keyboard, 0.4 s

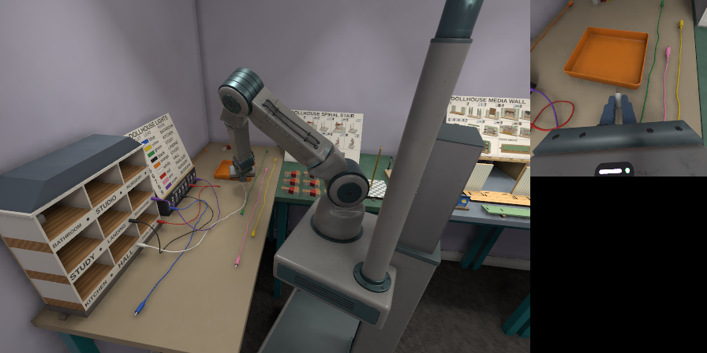R -103 574 1014, -12 72 69, 99 -1 17, 11. Base. Camera 1426, 1 49 87, 100 -2 0

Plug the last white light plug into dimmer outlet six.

> a53 r14 s36 q22 x11
